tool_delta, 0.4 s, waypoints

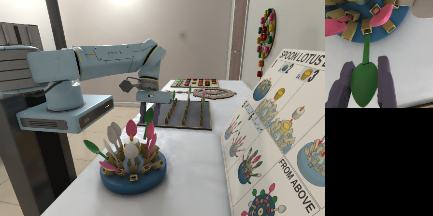R -62 211 503, -13 92 -36, -93 0 36, 31. Camera 315, -1 33 94, 100 4 0

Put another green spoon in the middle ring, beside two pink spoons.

R502499504500500501499
